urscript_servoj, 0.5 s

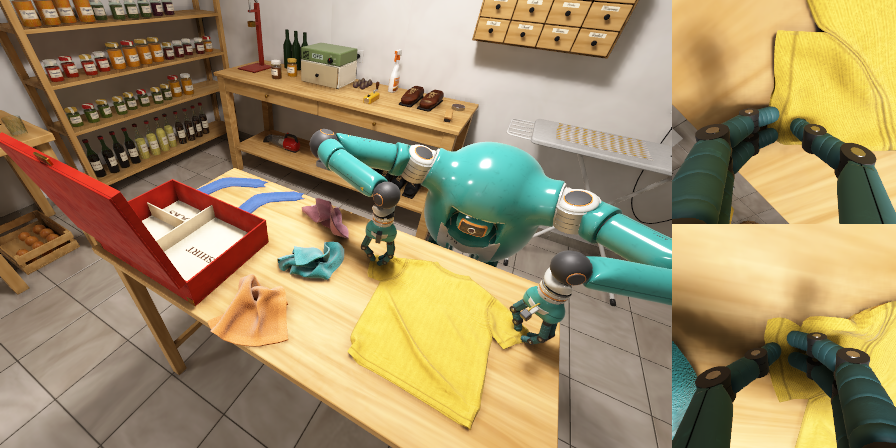R joints 113 88 -73 134 101 -84 -32, 393 -222 18, 0 2 -100, -23 97 2, 5, tips 0 -11 145, 12 11 147, -12 11 147. L joints 106 80 -64 127 -82 91 -50, 423 206 18, 0 1 -100, -54 -84 -1, 11, tips 0 15 145, 12 -13 147, -12 -13 146. Torso joints 333. Base. Camera 1075 -7 714, -68 -37 -63, -51 86 5
servoj([1.9674, 1.5371, -1.2808, 2.3326, 1.7577, -1.4617, -0.5507]) # right
rq_move(244) # right
set_thumb([0.000, -0.011, 0.145]) # right
set_index([0.012, 0.011, 0.147]) # right
set_middle([-0.012, 0.011, 0.147]) # right
servoj([1.8499, 1.3926, -1.1182, 2.2151, -1.4363, 1.5893, -0.8792]) # left
rq_move(234) # left
set_thumb([0.000, 0.015, 0.145]) # left
set_index([0.012, -0.013, 0.147]) # left
set_middle([-0.012, -0.013, 0.146]) # left
set_torso([0.333])
set_base([0.000, 0.000, 0.0000])

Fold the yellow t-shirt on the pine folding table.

servoj([1.9577, 1.5459, -1.2794, 2.3235, 1.7627, -1.4618, -0.6195]) # right
rq_move(239) # right
set_thumb([0.000, -0.014, 0.147]) # right
set_index([0.012, 0.010, 0.147]) # right
servoj([1.8384, 1.4195, -1.1144, 2.2391, -1.4314, 1.5835, -0.8832]) # left
rq_move(231) # left
set_thumb([0.000, 0.015, 0.146]) # left
set_index([0.012, -0.013, 0.146]) # left
set_middle([-0.012, -0.014, 0.147]) # left
